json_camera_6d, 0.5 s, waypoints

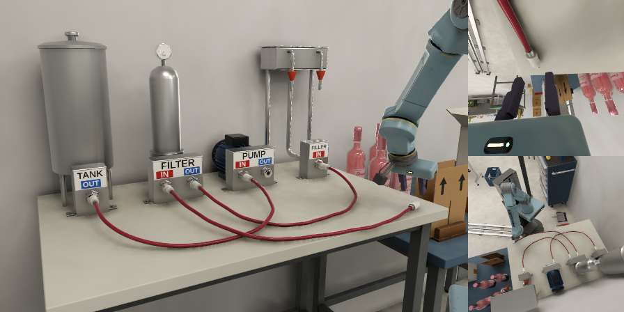R 461 81 1070, 30 82 49, -70 -17 70, 36. Base. Camera 392, 0 -97 -23
{"arm": {"position": [0.461, 0.081, 1.070], "rotation": [-0.653, 0.554, -0.517, -0.695, -0.167, 0.699], "gripper": 0.036}, "base": [0.000, 0.000, 0.000]}

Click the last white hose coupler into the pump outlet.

{"arm": {"position": [0.471, 0.087, 1.072], "rotation": [-0.667, 0.553, -0.500, -0.678, -0.170, 0.716], "gripper": 0.036}, "base": [0.000, 0.000, 0.000]}
